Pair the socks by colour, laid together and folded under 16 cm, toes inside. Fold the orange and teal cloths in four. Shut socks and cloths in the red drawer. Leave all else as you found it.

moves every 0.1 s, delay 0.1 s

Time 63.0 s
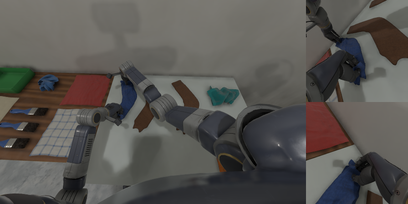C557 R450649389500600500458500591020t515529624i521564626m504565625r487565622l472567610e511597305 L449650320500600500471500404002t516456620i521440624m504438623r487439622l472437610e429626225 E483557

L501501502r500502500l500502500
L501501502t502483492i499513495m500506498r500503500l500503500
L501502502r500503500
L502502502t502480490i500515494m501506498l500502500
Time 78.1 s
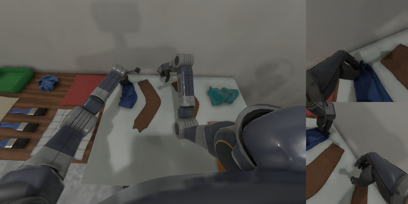C557 R518628378499600502458498591036t515521624i521572626m504572625r487573622l473575610e537619290 L451649387500600500529500404001t515462625i522445627m504446627r487452621l472450609e433593286 E483557

Lt501481493i498512495m501507496
Lt503469486i498518492m501510494
Lt505463481i498522490m501513493
L499504497i500523490m501513494
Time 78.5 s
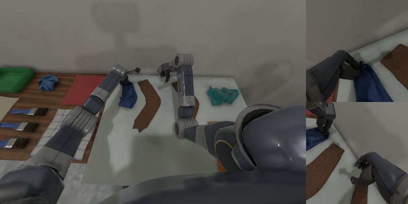C557 R518628378499600502458498591036t515521624i521572626m504572625r487573622l473575610e537619290 L452649387500600500529500404000t514461625i519446626m504447626r487453621l473451609e433593286 E483557

Lt506464482
hold
hold
L500502497
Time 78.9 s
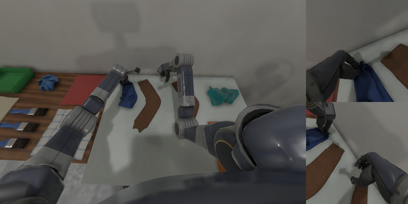C557 R518628378499600502458498591036t515521624i521572626m504572625r487573622l473575610e537619290 L451649387500600500529500404000t516460625i521446627m506447627r487453621l473451609e434593287 E483557

L501499497
L501495497e497496502
L501491497
L500487497
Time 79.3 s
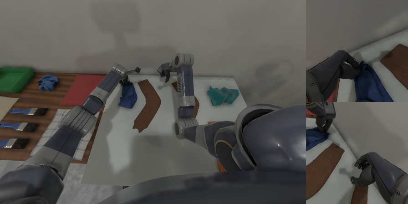C557 R519629378499600501458498591036t515521624i521572626m504572625r487573622l473575610e537619290 L452648386500600500529500404000t516460625i521446627m506447627r487453621l473451609e433593286 E483557

L500487496
L500487494
L501487493
L500490494
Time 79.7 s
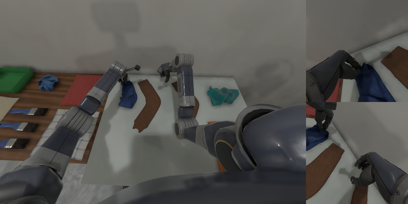C557 R519629378499600502458498591036t515521624i521572626m504572625r487573622l473575610e537619290 L452643385500600500529500404000t516460625i521446627m506447627r487453621l473451609e430593286 E483557

L500493495
L500496497
hold
hold
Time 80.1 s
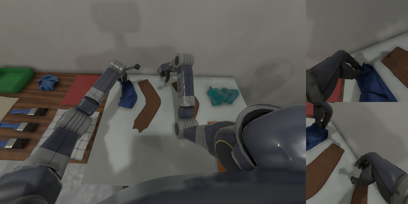C557 R519629378499600502458498591036t515521624i521572626m504572625r487573622l473575610e537619290 L452641383500600500529500404000t516460625i521446627m506447627r487453621l473451609e429593285 E483557

hold
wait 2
L501496496500501500500
L501493494
L502489491500502500500
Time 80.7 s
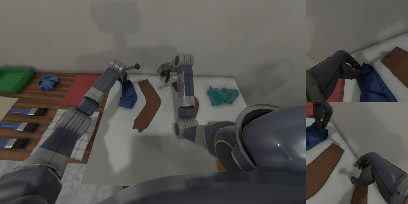C557 R519629378499600502458498591036t515521624i521572626m504572625r487573622l473575610e537619290 L453640383500600500529500404000t516460625i521446627m506447627r487453621l473451609e429593285 E483557

L502486488500504500500
L503485485500504500500
L503485484500504500500
L504487484500505500500
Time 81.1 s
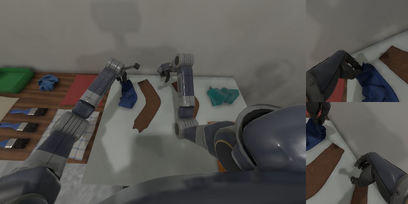C557 R519629378499600502458498591036t515521624i521572626m504572625r487573622l473575610e538619290 L454634378500600500524500403000t516460625i521446627m506447627r487453621l473451609e425595282 E483557

L503490485500505500500
L502493485500504500500
L502496484499504500500
L503497483499504500500
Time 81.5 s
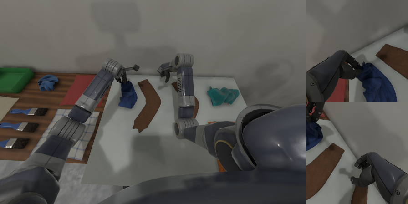C557 R519629378499600502458498591036t515521624i521572626m504572625r487573622l473575610e537619290 L455630371500600500517500402000t516460625i521446627m506447627r487453621l473451609e422598279 E483557

L503497483500505500500e492505492
L503498483500505500500
L502498483500505500500
L502499483500505500500
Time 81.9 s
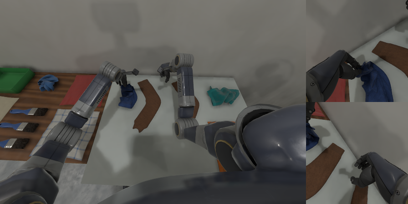C557 R519628378499600502458498591036t515521624i521572626m504572625r487573622l473575610e538619290 L456629365500600500510500401000t516460625i521446627m506447627r487453621l473451609e419601275 E483557

L502500483500505500500
L502501483500505500500
L502502484500505500500
L502504484499505500500
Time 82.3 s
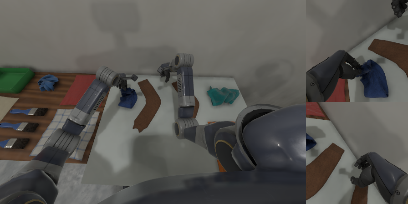C557 R519628378499600502458498591036t515521624i521572626m504572625r487573622l473575610e537619290 L457630358500600500503500400000t516460625i521446627m506447627r487453621l473451609e417605270 E483557

L502506484499505500500
L502509484500505500500
L501510485500504500500
L501509487500504500500
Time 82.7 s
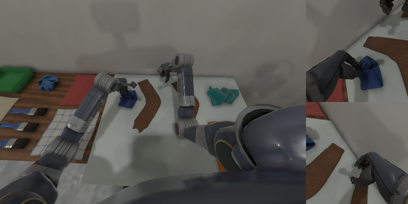C557 R519628378499600502458498591036t515521624i521572626m504572625r487573622l473575610e537619290 L458633351500600500495500400000t516460625i521446627m506447627r487453621l473451609e416609264 E483557

L501509488500504500500e496506489
L501509489500504500500
L501509489500503500500
L501508490500503500500
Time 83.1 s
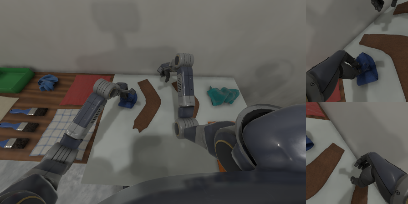C557 R519628378499600502458498591036t515521624i521572626m504572625r487573622l473575610e538619290 L458637346499600500490500401000t516460625i521446627m506447627r487453621l473451609e415612259 E483557

L501508491
L500506493500502500500
L500505495
hold
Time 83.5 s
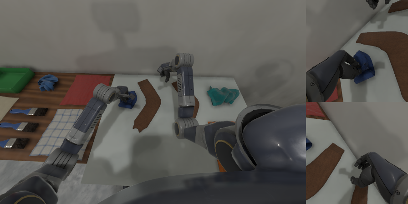C557 R519628378499600502458498591036t515521624i521572626m504572625r487573622l473575610e537619290 L459640343500600500486500401000t516460625i521446627m506447627r487453621l473451609e416614254 E483557

hold
hold
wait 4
L500501498
L500503496
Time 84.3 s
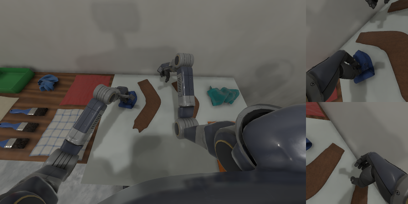C557 R519628378499600502458498591036t515521624i521572626m504572625r487573622l473575610e537619290 L459641343500600500486500401000t516460625i521446627m506447627r487453621l473451609e416615254 E483557

L499506493
L499507491
L499507490
L499507490
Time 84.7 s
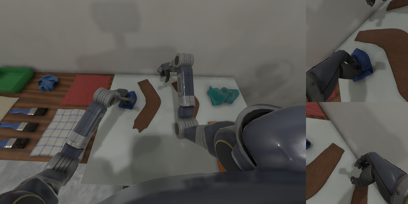C557 R519628378499600502458498591036t515521624i521572626m504572625r487573622l473575610e537619290 L458644340500600500486500401000t516460625i521446627m506447627r487453621l473451609e417616251 E483557

L499506492
L500505495
L500503497t502473488i499517493m498509495r500498501l499498500
Lt500490496i499506497m498502497r500493501l500496500
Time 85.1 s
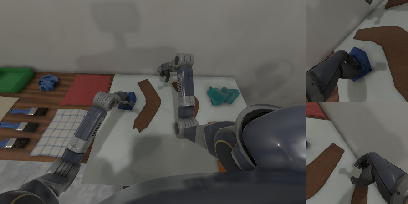C557 R518628378499600502458498591036t515521624i521572626m504572625r487573622l473575610e537619290 L458646338500600500486500401000t516460625i521446627m506447627r487453621l473451609e418618247 E483557

Lt499502499i498498499m499497498r500493500l500493500
Lt499504500i497496500m500497499r500493500l500494500
Lt500504500i499497499m500497499r500495500l500495500
L500500499t500505500i499495499m500496500r500495500l500494500
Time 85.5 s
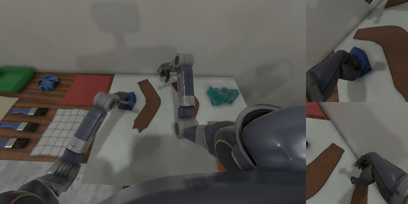C557 R518628378499600502458498591036t515521624i521572626m504572625r487573622l473575610e537619290 L458646338500600500486500401003t515462624i521444626m504444625r487445622l472444609e418619247 E483557

L500500498t500503500m500495500
L500500497t500504500i499494499m500494500r500495500l500495500
L500500497t500502500i500495500m500494501
L499500497t500504500i500493500m500493501r500496500l500496500
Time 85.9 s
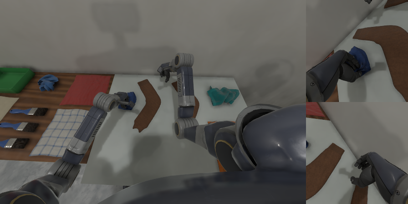C557 R518628378499600502458498591036t515521624i521572626m504572625r487573622l473575610e537619290 L458646337500600500486500401013t515467624i520439624m504439624r487440621l473438609e418619246 E483557

L499500497
L500500497t500504500i501494501m500494501r500496500l500496500
L500500496m500495501
L500500496t500504500i501494501m500494501r500496500l500496500
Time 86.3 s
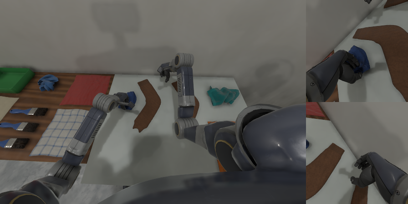C557 R518628378499600502458498591036t515521624i521572626m504572625r487573622l473575610e537619290 L458646336500600500486500401023t515471624i521433625m504433625r487435621l472433609e418619245 E483557

L500500497l500497500
L500500497t500505500i500495500m500494500r500496500l500495500
L500500497l500497500
L499500497
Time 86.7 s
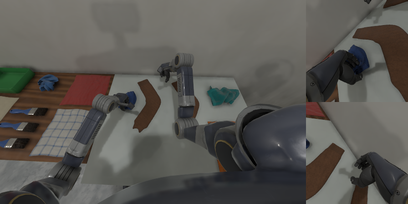C557 R518628378499600502458498591036t515521624i521572626m504572625r487573622l473575610e537619290 L458646335500600500486500401033t514475624i521427625m504428625r487431621l472428609e419620244 E483557

L499500497i500499500m500499500
L500500498i500501500
Lm500501500
Li500502500
Li500502500m500502500
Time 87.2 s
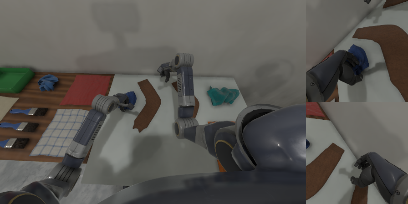C557 R518628378499600502458498591036t515521624i521572626m504572625r487573622l473575610e537619290 L457646334500600500486500401035t514477624i521427625m504427625r487430621l472428609e419620243 E483557

Li500503501
Lt501501500i500501501m500501501r500498500l500498500
L500497499
L500493498
L500487498
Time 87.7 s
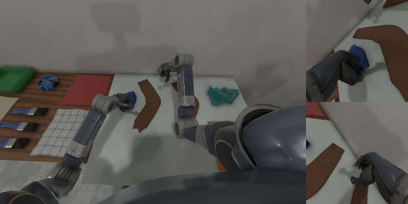C557 R518628378499600502458498591036t515521624i521572626m504572625r487573622l473575610e537619290 L457645334500600500486500401034t515478624i521428626m504428626r487428621l472426609e419620243 E483557

L500483498
L500481497i500500499
L500481496m500500499e492493509
L500484497
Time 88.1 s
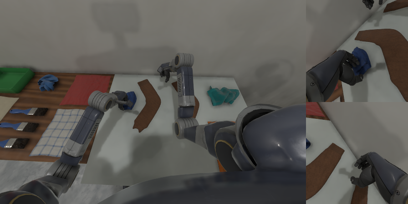C557 R519628378499600502458498591036t515521624i521572626m504572625r487573622l473575610e537619290 L457638334500600500486500401034t515478624i521429625m504428626r487428622l472426609e418619245 E483557

L501488496
L504493495500501500500
L508496494500502500500
L515497491500503500500
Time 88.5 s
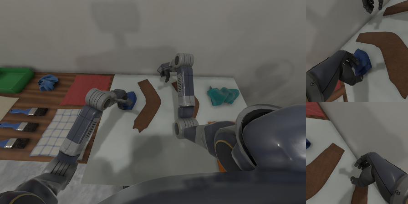C557 R519628378499600502458498591036t515521624i521572626m504572625r487573622l473575610e538619290 L458634332500600500485500401034t515478624i521429625m504428625r487428622l472426609e416617248 E483557

L521497489500504500500
L526498488500505500500
L530498487501506499500
L534498485501507499500
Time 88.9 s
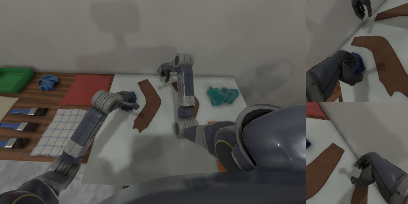C557 R519628378499600502458498591036t515521624i521572626m504572625r487573622l473575610e537619290 L468633328500600500479500402034t515478624i521429625m504428625r487428622l472426609e418618248 E483557

L537498484500508500500
L539498483500508500500
L539498484501508500500e507497514
L538499484501508500500e507496515
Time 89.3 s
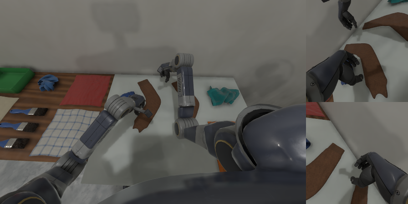C557 R518628378499600502458498591036t515521624i521572626m504572625r487573622l473575610e537619290 L484632321500600501468501405034t515478624i521429625m504428625r487428622l472426609e422618252 E483557

L537499485500507499500
L535498486500507499500
L532498486500507500500
L527499488500506500500
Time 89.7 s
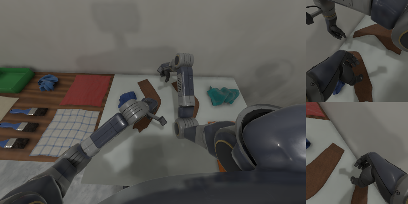C557 R518628378499600502458498591036t515521624i521572626m504572625r487573622l473575610e537619290 L500632315500600501457501410034t515478624i521429625m504428625r487428622l472426609e426617258 E483557

L522500491501504499500
L516499493501503499500
L510499495
L504499497500501500500
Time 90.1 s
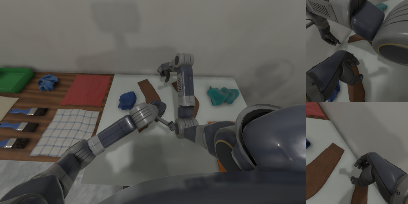C557 R518628378499600502458498591036t515521624i521572626m504572625r487573622l473575610e537619290 L509631312501600502452502412034t515478624i521429625m504428625r487428622l472426609e430616262 E483557

hold
hold
B500499500
L500500499 B497491500
B492478500
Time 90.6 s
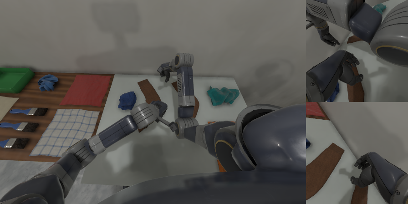C557 R518628378499600502458498591036t515521624i521572626m504572625r487573622l473575610e537619290 L510631312501600502452502413034t515478624i521429625m504428625r487428622l472426609e431615263 E483557

B487463500
B485454500
B484450500
B485454500
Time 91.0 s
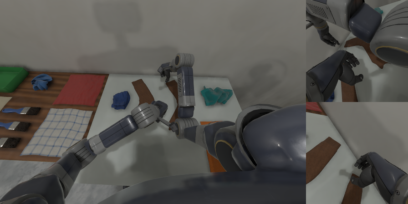C557 R519628378499600502458498591036t515521624i521572626m504572625r487573622l473575610e539619290 L511632311501600502451502413034t515478624i521429625m504428625r487428622l472426609e432615263 E483557

B488464500
B493479500
hold
hold
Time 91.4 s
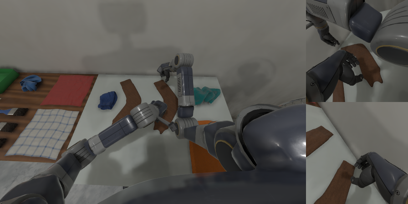C557 R517628378498600502458498591036t515521624i521572626m504572625r487573622l473575610e535619290 L508632312500600502452502412034t515478624i521429625m504428625r487428622l472426609e428615262 E483557

hold
hold
hold
hold
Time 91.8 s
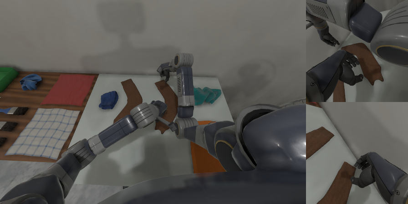C557 R519628378499600502458498591036t515521624i521572626m504572625r487573622l473575610e538619290 L510632312501600502452502413034t515478624i521429625m504428625r487428622l472426609e431615263 E483557

hold
hold
hold
hold
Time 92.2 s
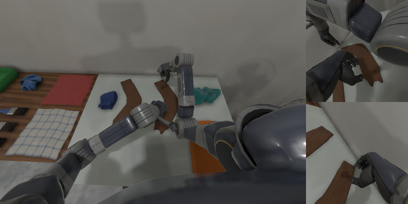C557 R518628378499600502458498591036t515521624i521572626m504572625r487573622l473575610e537619290 L510632312501600502452502413034t515478624i521429625m504428625r487428622l472426609e430615263 E483557

R499502500i500498500m500499500r500497500l500497500 L501502498t500499500r500502500l500502500
R498506502t500506499i500495499m500498499 L501504497t500494499i500502500m500501500
R496510505t500503500i500498500m500497500l500499500 L501508495t500498500m500502500
R495514508t500505499i500496499l500499500 L501511494t500495499i500502500m500501500
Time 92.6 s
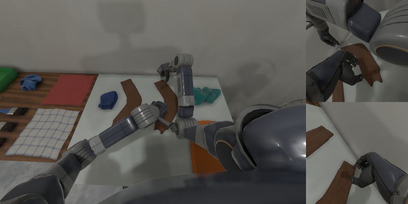C557 R518630379499600501458498591034t515522624i521570626m504572625r487571622l473572610e537619290 L510633311501600502452502413032t515476624i521429625m504429625r487429621l472427609e430616262 E483557

R493517509t500510498i500494499m500497500 L502514493t500501500m500501500
R493519509t499499501i500501500m500499500 L502515493t500496500i500502500
R494519509 L502516493t500503500i500499500m500499500
R494519508m500501500 L502516494t500502500i500499500m500501500
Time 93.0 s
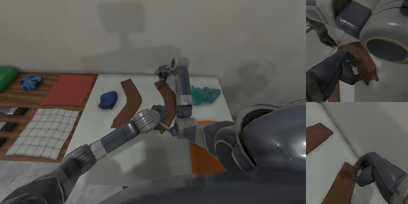C557 R516637383499600501458498591022t515530623i521565625m504568625r487570622l473572610e537619290 L511638309501600502452502412028t515473624i521431625m504430625r487430621l472428609e431618257 E483557

R495517506t500498500 L501514495i500499500
R497514503 L501513496
R498512501 L501511497
R499510499 L500510499
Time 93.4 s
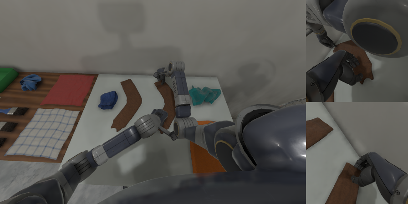C557 R514645386499600501458498591030t515524624i521569625m504569625r487570622l473572610e537618290 L511645307501600502452502412030t515475624i521430625m504431625r487430621l472428609e431621252 E483557

R500509499 L499509499
R500508499 L500508499
R500506499 L500506499
R500503499 L500504499e498499502
